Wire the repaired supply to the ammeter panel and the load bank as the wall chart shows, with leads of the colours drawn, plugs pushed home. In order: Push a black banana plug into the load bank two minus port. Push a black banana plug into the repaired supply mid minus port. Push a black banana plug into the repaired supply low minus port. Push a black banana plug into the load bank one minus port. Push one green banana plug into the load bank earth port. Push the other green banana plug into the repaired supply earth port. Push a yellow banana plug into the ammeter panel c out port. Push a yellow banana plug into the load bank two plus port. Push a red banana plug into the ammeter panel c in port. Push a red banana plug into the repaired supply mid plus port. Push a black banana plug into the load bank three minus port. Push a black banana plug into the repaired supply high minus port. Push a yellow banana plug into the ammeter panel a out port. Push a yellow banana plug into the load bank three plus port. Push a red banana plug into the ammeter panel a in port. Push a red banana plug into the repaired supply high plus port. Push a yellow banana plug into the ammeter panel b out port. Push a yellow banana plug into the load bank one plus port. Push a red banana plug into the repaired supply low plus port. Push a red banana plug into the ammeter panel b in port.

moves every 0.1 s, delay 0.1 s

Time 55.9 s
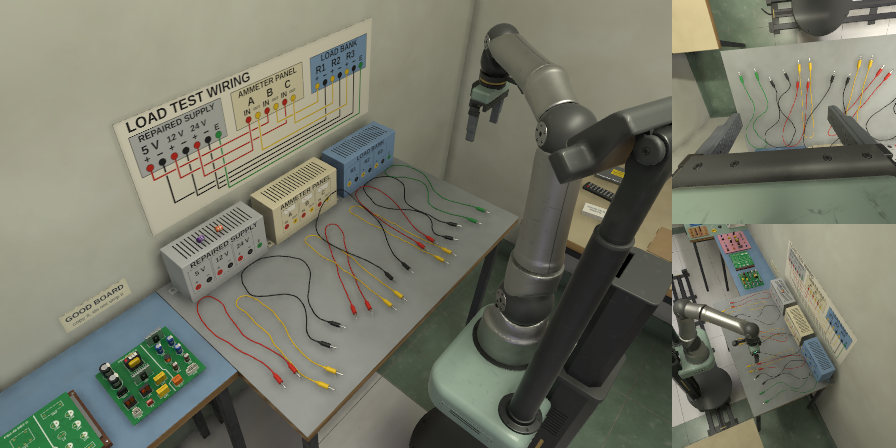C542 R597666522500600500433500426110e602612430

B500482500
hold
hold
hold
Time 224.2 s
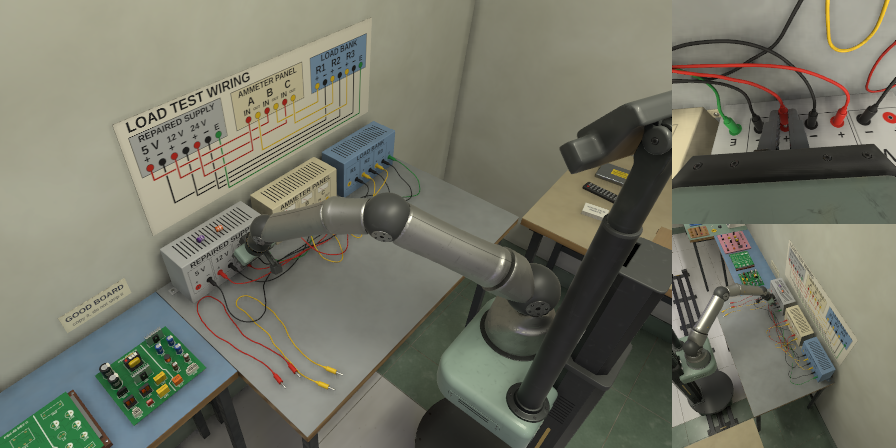C542 R435755486463587533433500426011e527661429

R494500506
R492500508
R492500508
R492500508
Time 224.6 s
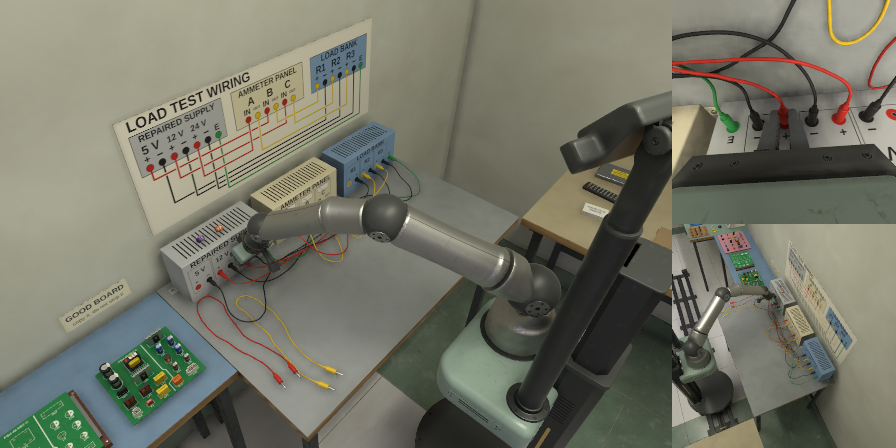C542 R433755487464587533433500426011e526663431

R492501507
R497500504
R498500502
hold
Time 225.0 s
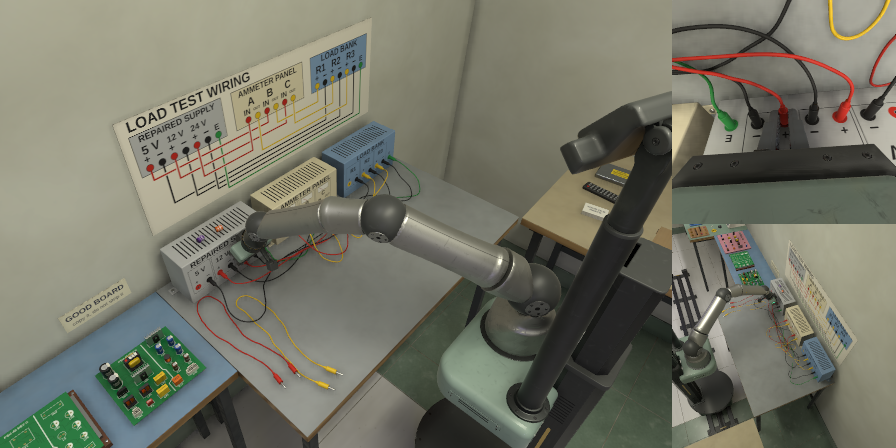C542 R432755488464587533433500426011e526664432

hold
R500500500500500500500
hold
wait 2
R500500500500500500515
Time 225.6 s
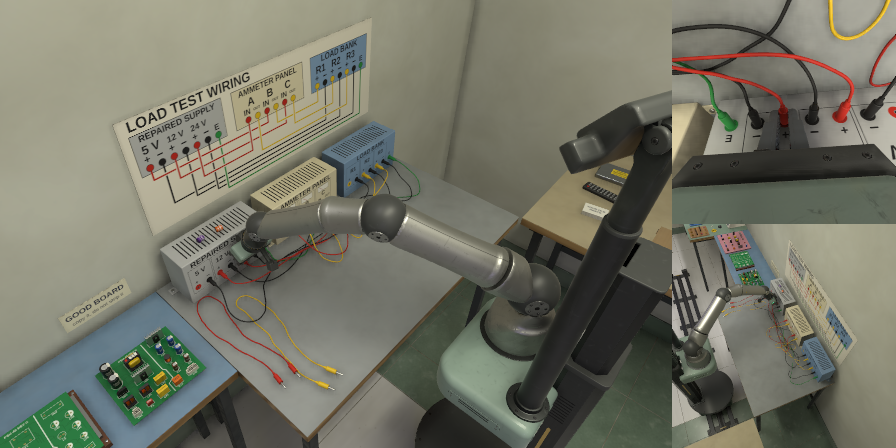C542 R432755488464587533433500426011e526664432

hold
hold
R501498499
R503494498501500500500
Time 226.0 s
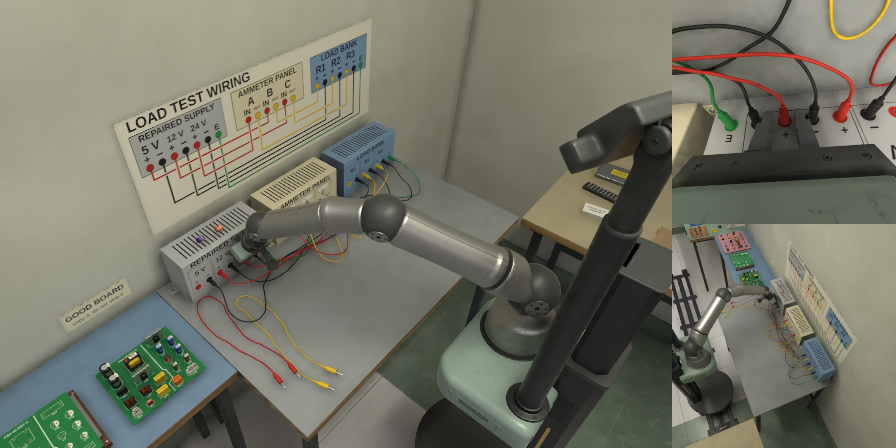C542 R432755488464587533433500426026e526663432

R506489493
R509486487501499500500
R513483481500493501500
R516482473500486500500
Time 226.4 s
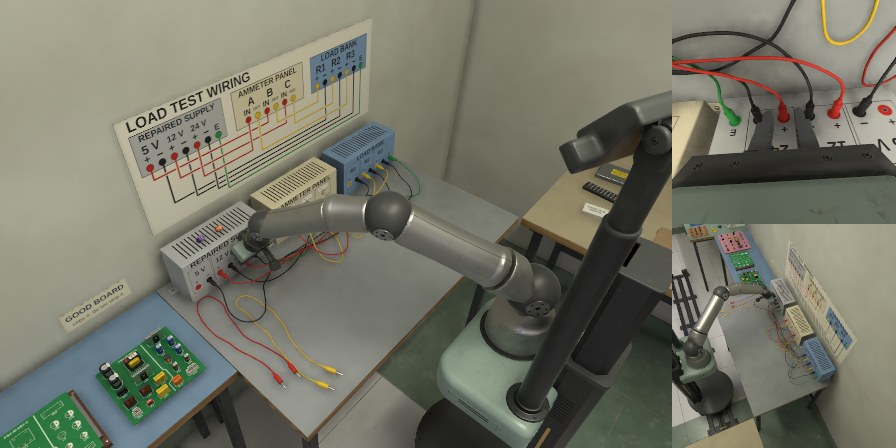C542 R435750485463587534433500426026e528659428

R518485468500477500500
R518489462499467500500
R520491461499461499500
R519493459500458499500
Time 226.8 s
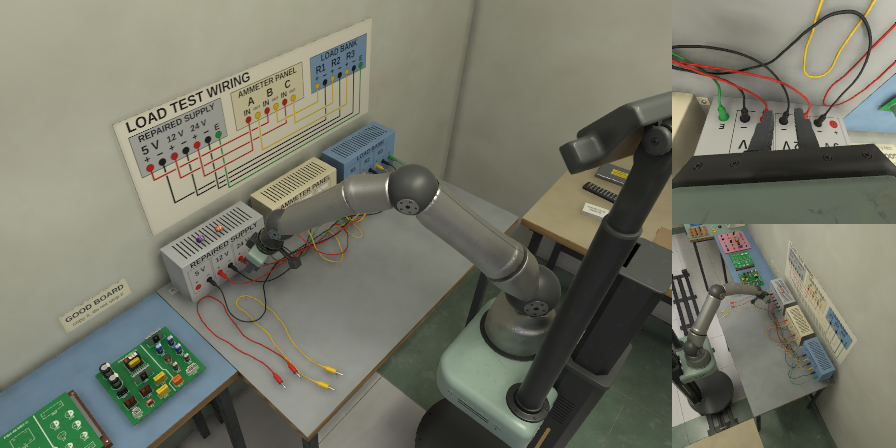C542 R443744471454587519463500407026e540643434

R519495458500456500500
R520496459499456500500
R521497458499456500500
R522499458499456500500
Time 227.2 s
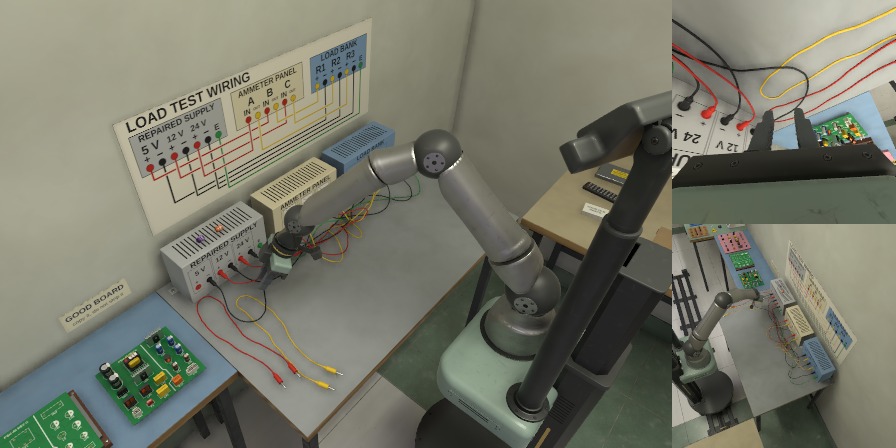C542 R452742453452587488527501404026e553638454

R523501459498456500500
R523503460498456500500
R524504461499456500500
R525505461500456499500
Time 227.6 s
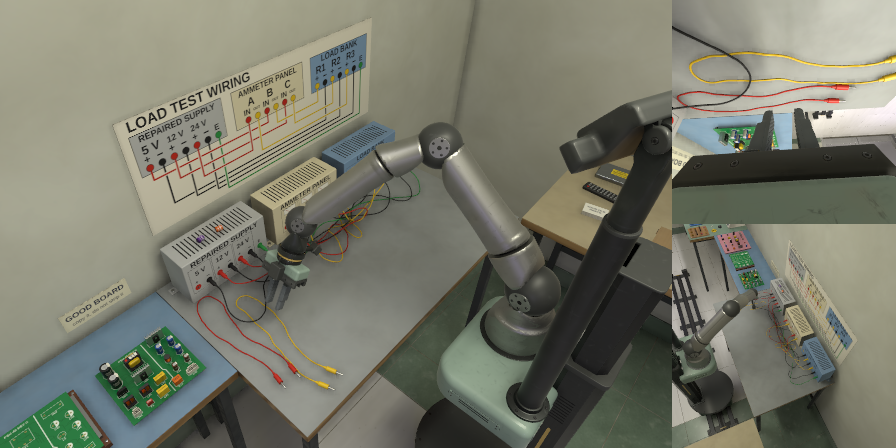C542 R462742434470587460581500441026e556644467

R524506462500457499500
R524507463499457500500
R524508464499457500500
R524509466500457499500
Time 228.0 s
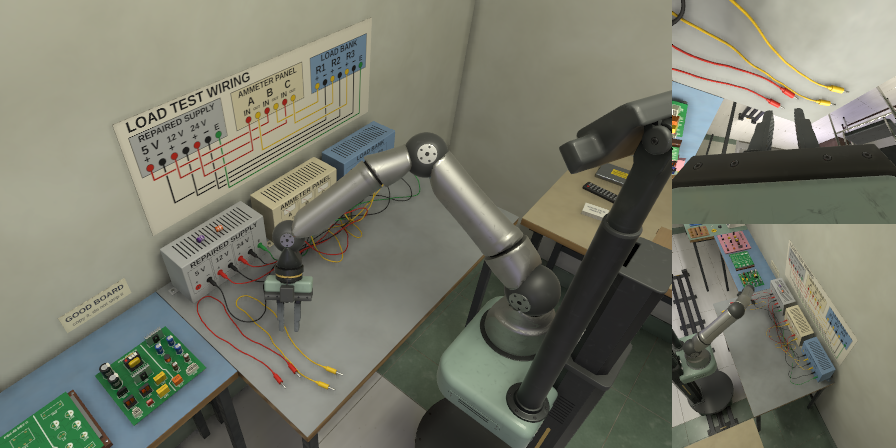C542 R473744417502587450600501505026e550652470

R524510467500457499500
R523512469500458500500
R519512475500461500500
R515511481500466500500
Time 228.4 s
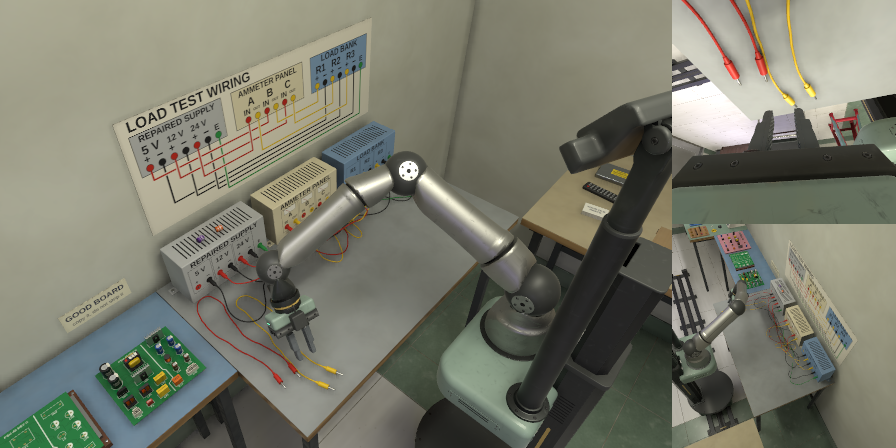C542 R485749402535587465571500571026e536663461

R510508487500475500500
R506505492500485500500
R503503497500493500500
R501501499
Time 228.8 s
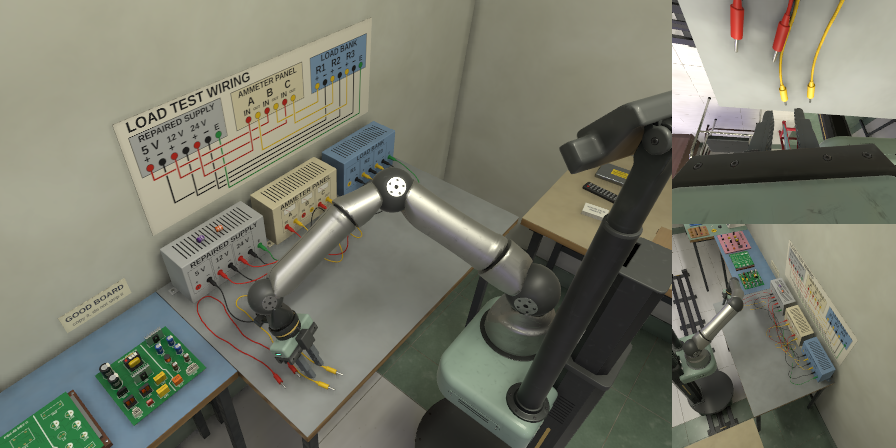C542 R489753397545587478543500590026e532666456

R500500500500500500500
R500500500
hold
R501504499
R503510499
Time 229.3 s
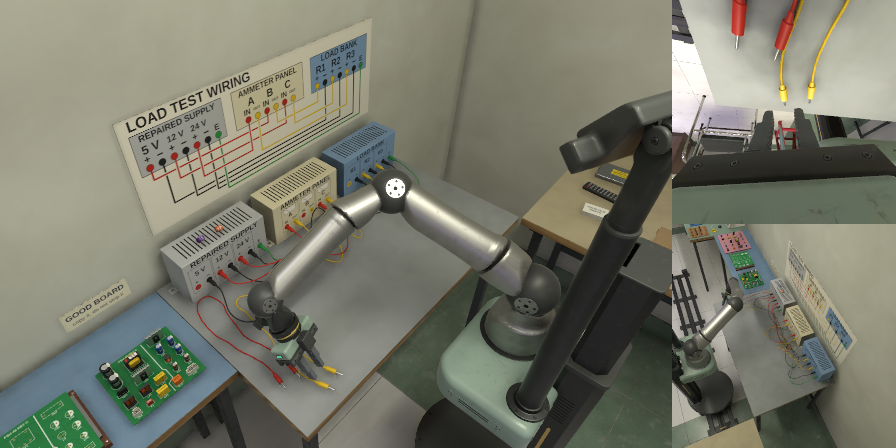C542 R490753397545587478543500590026e532666456

R505520498500499500500
R507527497
R506525496
R505517497
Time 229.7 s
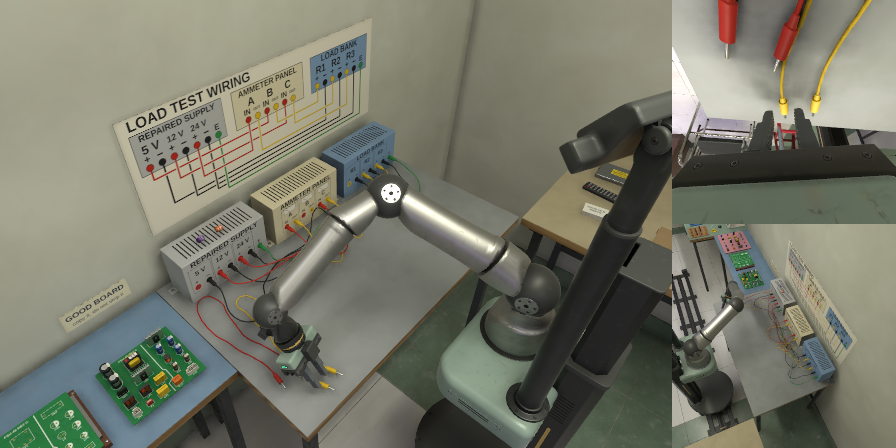C542 R492762396545587479542500591026e530669456

R503509499
hold
hold
R500500500500500500474
